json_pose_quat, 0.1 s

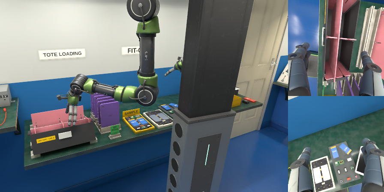R 556 -243 1118, 65 -4 -76, -13 -99 -5, 126, tips 0 -75 146, 12 74 147, -12 74 147. L 329 549 998, 1 26 -96, 99 11 4, 126, tips 0 75 146, 12 -74 146, -12 -74 146. Base. Camera -760 558 1542, 86 -36 -37, -37 -93 3
{"right": {"position": [0.556, -0.243, 1.118], "rotation": [0.004, -0.935, 0.069, -0.347], "gripper": 0.126, "thumb": [0.000, -0.075, 0.146], "index": [0.012, 0.074, 0.147], "middle": [-0.012, 0.074, 0.147]}, "left": {"position": [0.329, 0.549, 0.998], "rotation": [0.085, -0.660, -0.740, -0.102], "gripper": 0.126, "thumb": [0.000, 0.075, 0.146], "index": [0.012, -0.074, 0.146], "middle": [-0.012, -0.074, 0.146]}, "base": [0.000, 0.000, 0.000]}

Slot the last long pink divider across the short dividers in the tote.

{"left": {"position": [0.341, 0.565, 0.997], "rotation": [0.120, -0.666, -0.734, -0.056]}}
